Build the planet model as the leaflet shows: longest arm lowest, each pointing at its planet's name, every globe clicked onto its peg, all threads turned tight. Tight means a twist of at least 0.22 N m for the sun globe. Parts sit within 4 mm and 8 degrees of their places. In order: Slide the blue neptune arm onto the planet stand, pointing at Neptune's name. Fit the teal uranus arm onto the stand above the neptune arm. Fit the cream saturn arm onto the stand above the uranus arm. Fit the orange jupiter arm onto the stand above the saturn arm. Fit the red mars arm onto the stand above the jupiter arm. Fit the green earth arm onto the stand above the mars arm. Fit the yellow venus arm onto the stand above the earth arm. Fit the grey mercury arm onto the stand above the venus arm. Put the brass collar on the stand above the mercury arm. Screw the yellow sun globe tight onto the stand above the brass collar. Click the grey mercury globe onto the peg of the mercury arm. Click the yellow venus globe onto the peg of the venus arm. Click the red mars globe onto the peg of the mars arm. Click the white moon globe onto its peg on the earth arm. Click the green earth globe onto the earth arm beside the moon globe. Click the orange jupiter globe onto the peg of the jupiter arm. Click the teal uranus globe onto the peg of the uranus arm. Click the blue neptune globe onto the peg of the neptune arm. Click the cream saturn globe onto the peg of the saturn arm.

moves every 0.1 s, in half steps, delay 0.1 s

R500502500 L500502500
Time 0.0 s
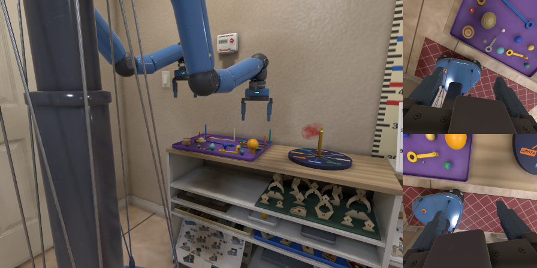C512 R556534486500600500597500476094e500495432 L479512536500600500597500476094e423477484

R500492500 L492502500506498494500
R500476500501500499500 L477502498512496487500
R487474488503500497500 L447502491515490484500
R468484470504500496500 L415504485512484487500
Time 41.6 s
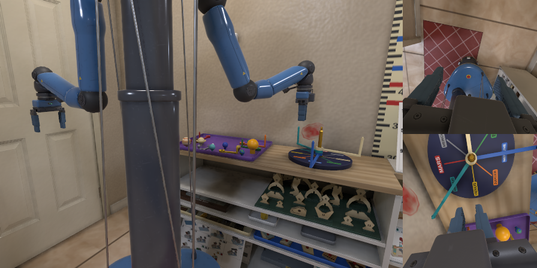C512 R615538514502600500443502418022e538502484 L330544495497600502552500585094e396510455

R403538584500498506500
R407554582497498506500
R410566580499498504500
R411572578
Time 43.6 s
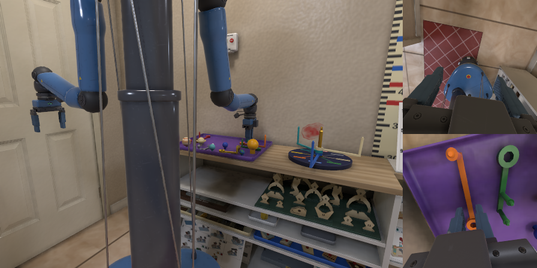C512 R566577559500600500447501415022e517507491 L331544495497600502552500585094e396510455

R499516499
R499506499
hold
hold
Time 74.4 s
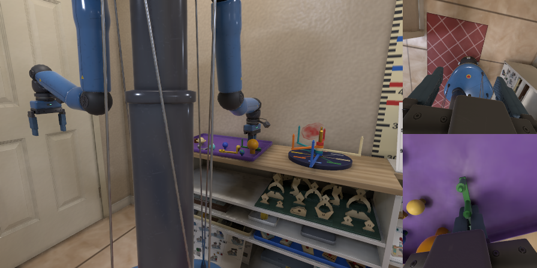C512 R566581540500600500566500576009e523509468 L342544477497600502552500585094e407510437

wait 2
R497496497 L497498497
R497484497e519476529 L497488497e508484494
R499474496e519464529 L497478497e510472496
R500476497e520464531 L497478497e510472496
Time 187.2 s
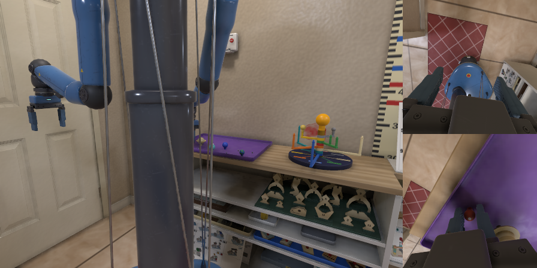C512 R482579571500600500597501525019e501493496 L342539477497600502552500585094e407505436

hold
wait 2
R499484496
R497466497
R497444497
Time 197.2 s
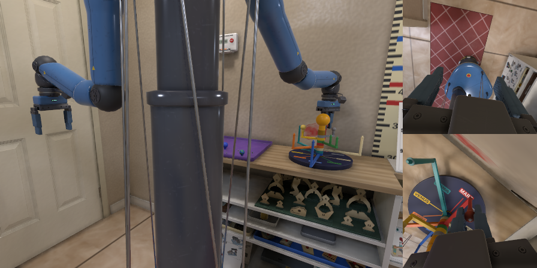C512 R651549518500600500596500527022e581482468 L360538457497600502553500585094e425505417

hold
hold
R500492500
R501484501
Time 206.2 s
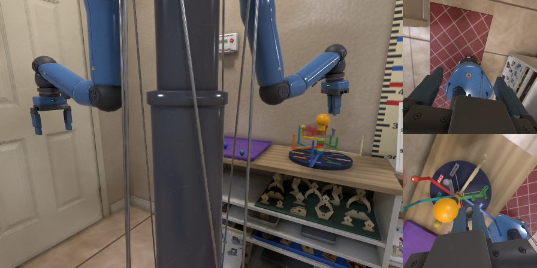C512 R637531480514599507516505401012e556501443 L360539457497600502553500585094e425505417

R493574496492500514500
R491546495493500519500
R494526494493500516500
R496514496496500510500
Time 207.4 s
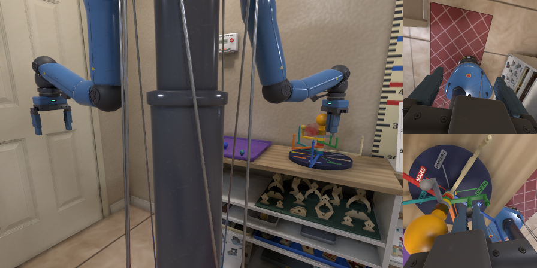C512 R635546480500600500516500401012e559500445 L360539457497600502553500585094e425505417

R497508497
R496508496
R497508497
R497506497
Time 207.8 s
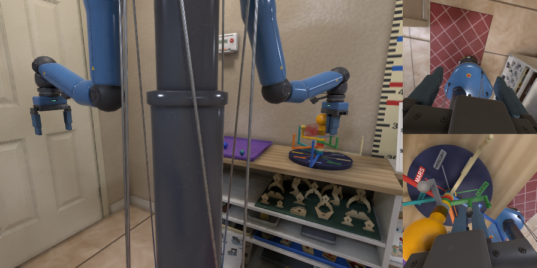C512 R635548480500600500516500401012e559500445 L360539457497600502553500585094e425505417

hold
hold
R497508497
R497512497
R497518497
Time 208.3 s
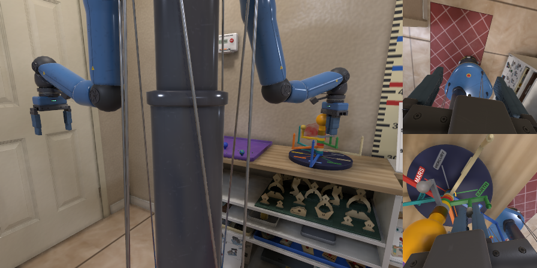C512 R635548480500600501516501401012e559500445 L360539457497600502553500585094e425505417

R497520497499500501500
R497520497
R497518497
R496508496
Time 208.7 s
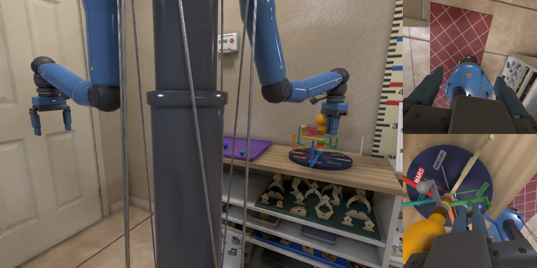C512 R635549480501600500516500401012e560500445 L360539457497600502553500585094e425505417

R496496496
R496494496
hold
hold
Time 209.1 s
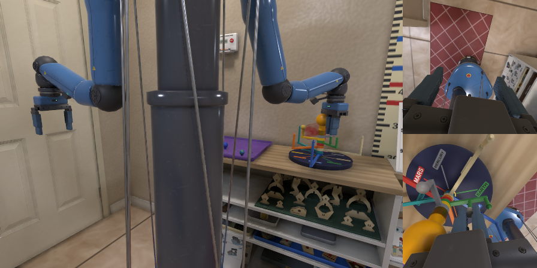C512 R635549480500600500516500401012e559501445 L361539457497600502553500585094e425505417

R497494497501500499514
hold
hold
hold
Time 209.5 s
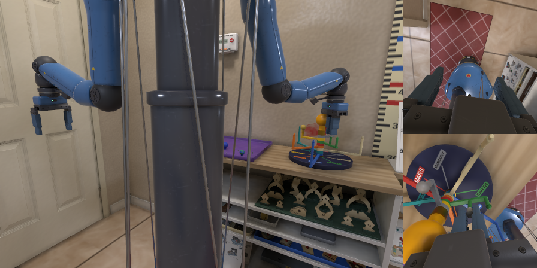C512 R635548481500600500516500401020e559500445 L360539457497600502553500585094e425505417

R496498496
hold
R497498497
R501482499504500490500
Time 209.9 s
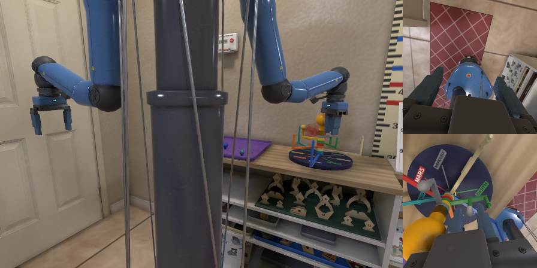C512 R635548480500600500516500401026e559500445 L360539457497600502553500585094e425505417

R503460500508500480500
R501428499510500481500
R500402497507500487500
R496410499505500489500
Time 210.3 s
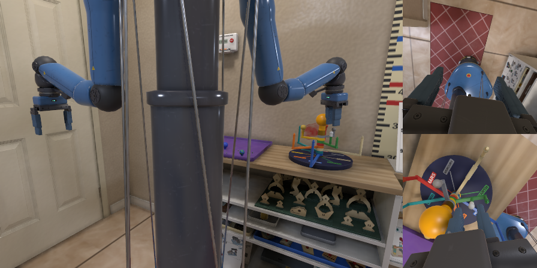C512 R636535481512599506516504401026e556502443 L360539457497600502553500585094e425505417

R490436502505502489500
R465466511507508493500
R433492521507512498500
R400512529507518504500
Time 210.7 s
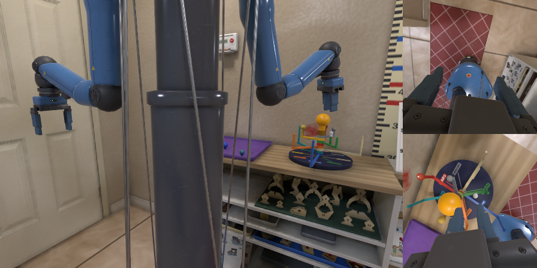C512 R629523484519598510511508401026e551503442 L360539457497600502553500585094e425505417

R379528534506522508500
R376546534504522513500
R380560532503520514500
R383570532500520514500
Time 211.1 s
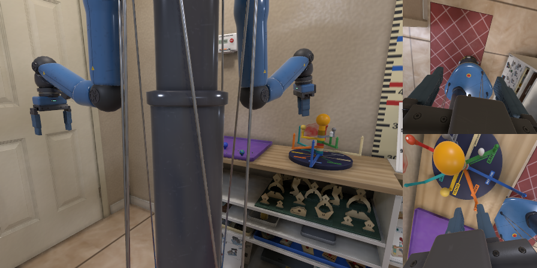C512 R606530491514598510496511401026e539505437 L360539457497600502553500585094e425505417

R386572532500520514500
R385574531497520514500
R385574531496522513500
R385572531495522511500
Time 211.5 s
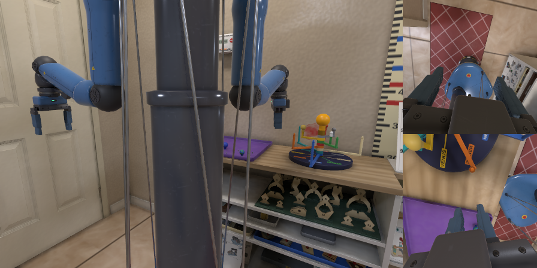C512 R578548499505600506477507403026e529505427 L360539457497600502553500585094e425505417

R385572531495520509500
R387572531493520507500
R394566529493520507500
R421548521496514504500
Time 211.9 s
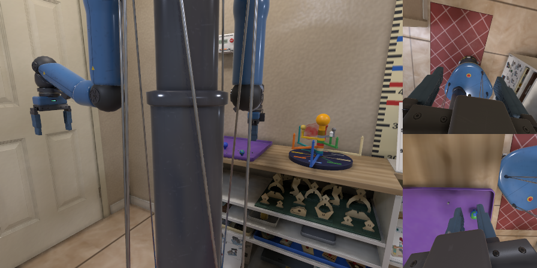C512 R554563506501600500462500408026e531505426 L360539457497600502553500585094e425505417

R452530512499508501500
R473516508501506501500
R483508503
hold
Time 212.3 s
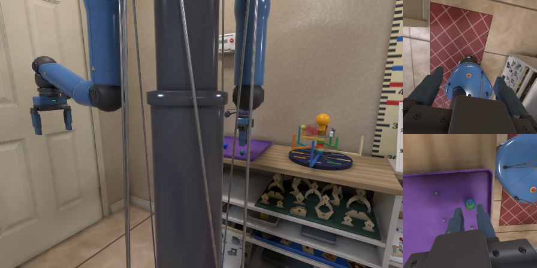C512 R548567509500600500457500409026e531505427 L360539457497600502553500585094e425505417

hold
hold
R497502497500500500511
hold
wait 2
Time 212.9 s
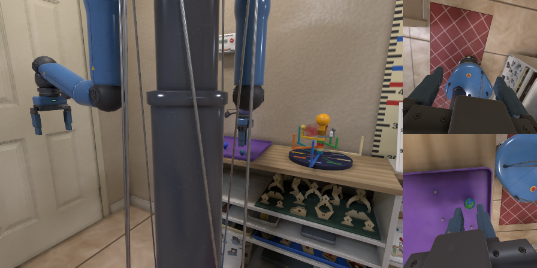C512 R547567508500600500457500409031e531505427 L360539457497600502553500585094e425505417

hold
hold
R497508500
R497524500501502499500
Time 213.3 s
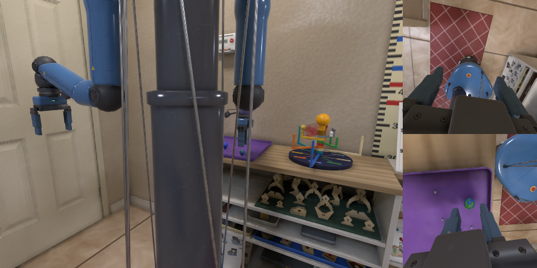C512 R547568509500600500457500409037e531505427 L360539457497600502553500585094e425505417

R497540500
R496548499
R496540499
R497524497
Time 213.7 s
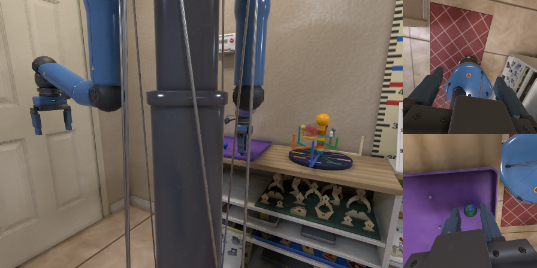C512 R547576509500600500457500410037e532505428 L360539457497600502553500585094e425505417

R497512497
hold
hold
hold
R497500497500500500463
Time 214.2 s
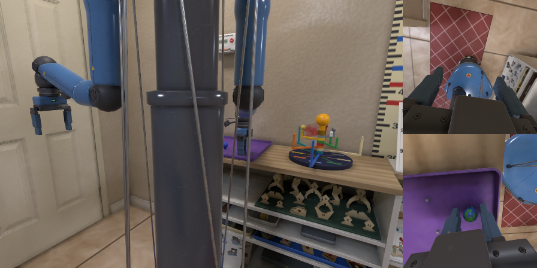C512 R547578509500600500457500410037e532505428 L360539457497600502553500585094e425505417

hold
hold
R497500497
hold
hold
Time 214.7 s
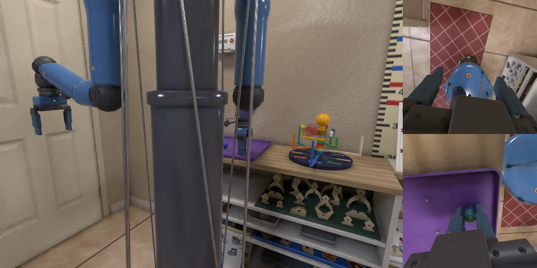C512 R547578509500600500457500410023e532505428 L360539457497600502553500585094e425505417

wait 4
R497482497
R500462497
R511432491500502500500
R527406484500506500500
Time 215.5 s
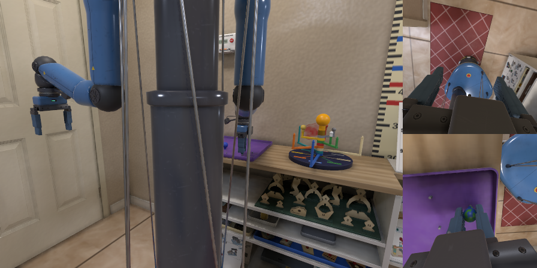C512 R547574509500600501457501410023e531505427 L360539457497600502553500585094e425505417

R548398476500510500500
R569402469499514499500
R587414461499518499500
R597428457499520499500
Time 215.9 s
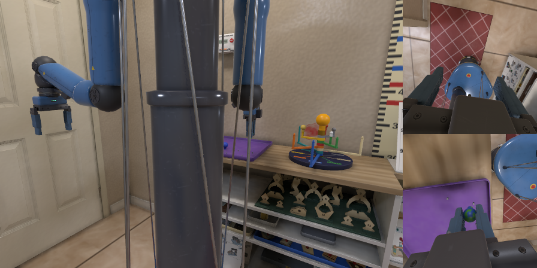C512 R558552504500600501450501413023e530505425 L360539457497600502553500585094e425505417

R608452454500522497500
R616474451501522496500
R621490447501524496500
R623498447500524497500
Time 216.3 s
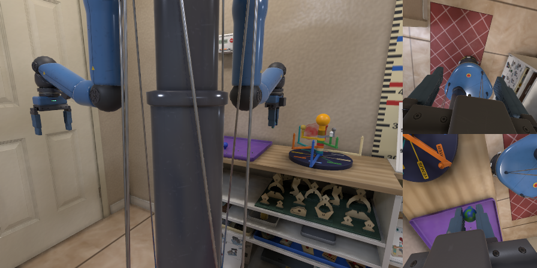C512 R581541495501600502437502422023e530505430 L360539457497600502553500585094e425505417

R623500447499524499500
R622500445497524500500
R622500445497524500500
R621500447497524500500
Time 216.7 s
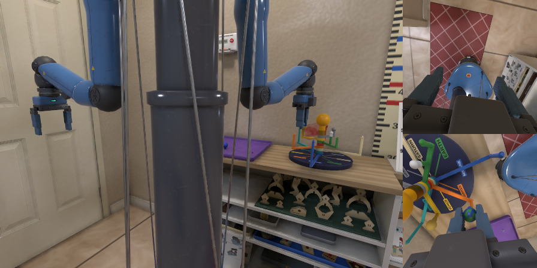C512 R608541484501600501424501435023e540505438 L360539457497600502553500585094e425505417

R609500450499522501500
R591500457500518500500
R557504472499512499500
R528510485499506499500
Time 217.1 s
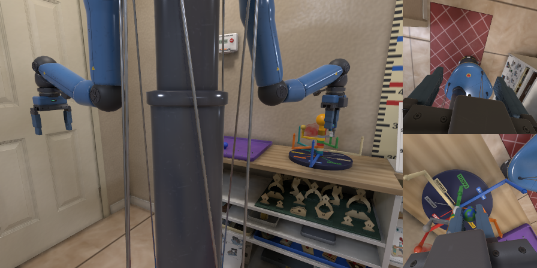C512 R634541473499600500414500449023e558501442 L360539457497600502553500585094e425505417

R510508493
R503506494
hold
hold
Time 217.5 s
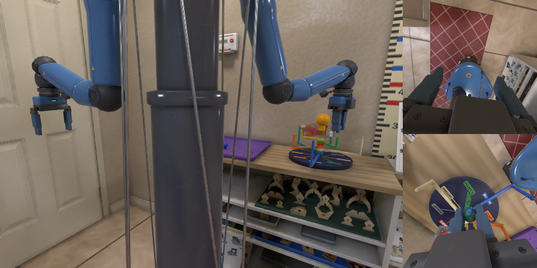C512 R636542472500600500413500450023e559501442 L360539457497600502553500585094e425505417

hold
R500510497501502499500
R500518497
R497516497
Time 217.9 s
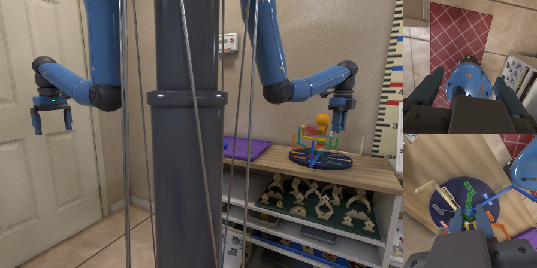C512 R637543472500600500413500451023e559501442 L360539457497600502553500585094e425505417

R497512497
R497510497
R499510496
R500510497
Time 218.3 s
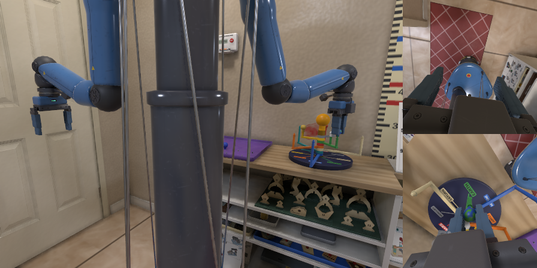C512 R637546472500600500413500451023e559501442 L360539457497600502553500585094e425505417

R499508499
hold
hold
R499508496
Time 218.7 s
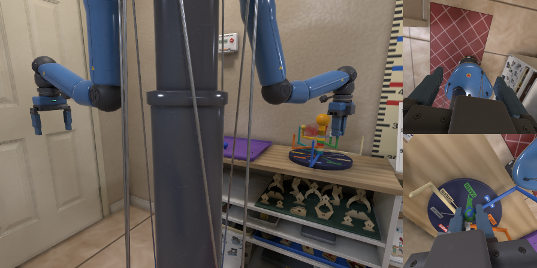C512 R637548472500600500413501451023e558501442 L360539457497600502553500585094e425505417

R499514496
R499518496
R500522497
hold
R500518497
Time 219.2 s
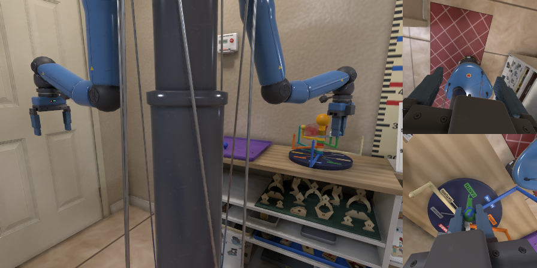C512 R637548472501600500413501451023e559501442 L360539457497600502553500585094e425505417

R500508497
R500498497
R500496497
hold
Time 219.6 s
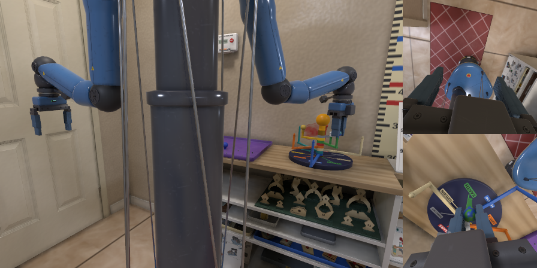C512 R637548472500600500413500451023e558501442 L360539457497600502553500585094e425505417

hold
R500496497500500500514
hold
hold
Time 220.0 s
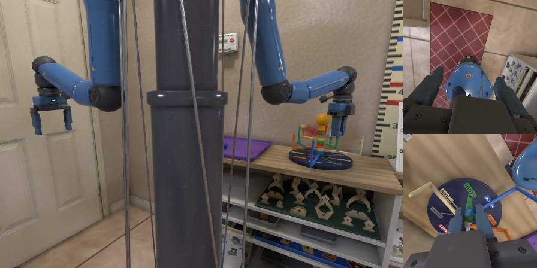C512 R637548472500600500413500451023e558501442 L360539457497600502553500585094e425505417

hold
hold
R496500496
R496496496
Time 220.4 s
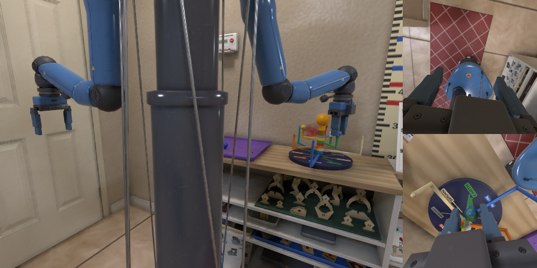C512 R637547472500600500413500451037e559501442 L360539457497600502553500585094e425505417

R497478497
R497454497501502496500
R501418499505502483500
R506394500511500471500
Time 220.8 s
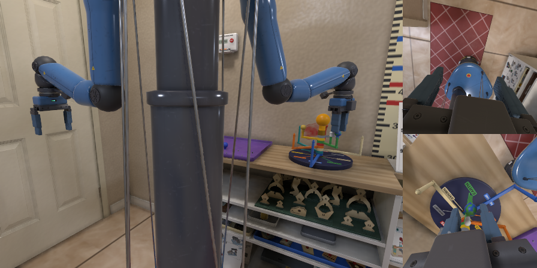C512 R637542472502600500412502452037e559501442 L360539457497600502553500585094e425505417

R504412499511500474500
R500448497507500484500
R501474499503500491500
R501486499501500496500
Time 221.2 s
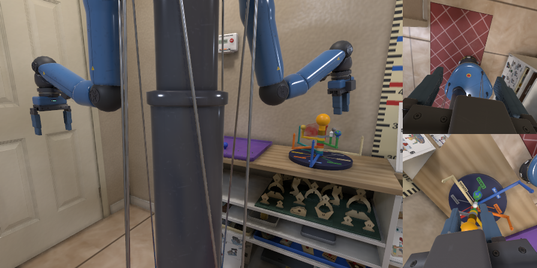C512 R638524472519598507414520453037e556502441 L360539457497600502553500585094e425505417

R500494497
R499498496501500499500
hold
hold
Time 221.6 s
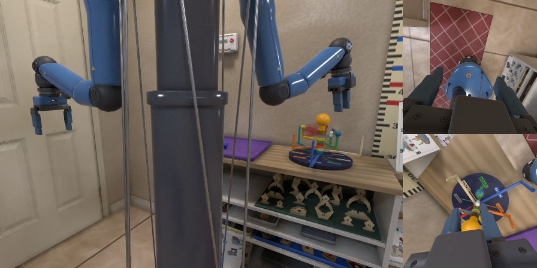C512 R638522472521597508415522453037e556502441 L360539457497600502553500585094e425505417

hold
B505501500
B513504500
B522506500
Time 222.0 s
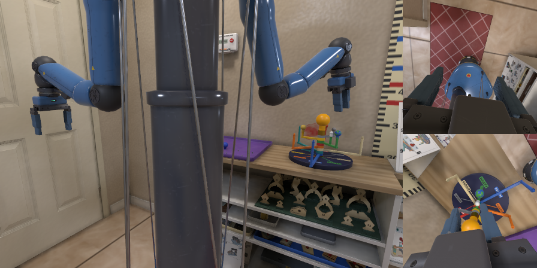C512 R638522472521597508415522453037e556502442 L360539457497600502553500585094e425505417

B528507500
B532508500
B532509500
B529508500
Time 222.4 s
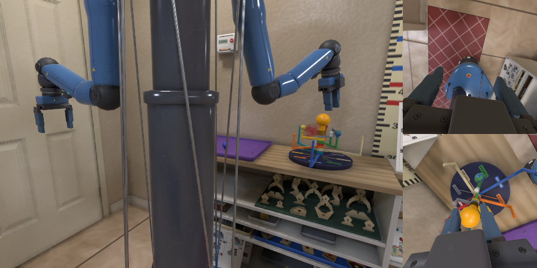C512 R633522484521597508415522453037e551502453 L355539469497600502553500585094e420505428

B522506500
B514503500
hold
hold
